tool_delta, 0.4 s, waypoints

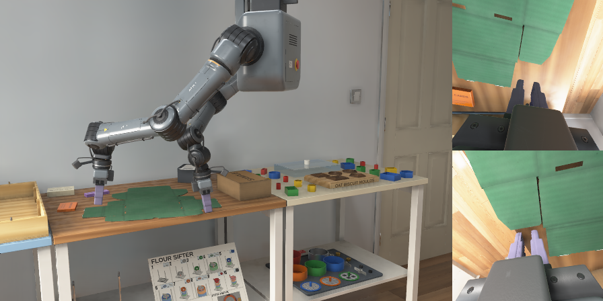R -79 502 1687, 13 99 3, -21 0 98, 16. L -475 440 1601, -13 99 -4, 24 0 -97, 16. Base. Camera 515, 0 16 99, 100 2 0

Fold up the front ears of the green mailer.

R501500507500500500500 L507501558501500503500 B500500500
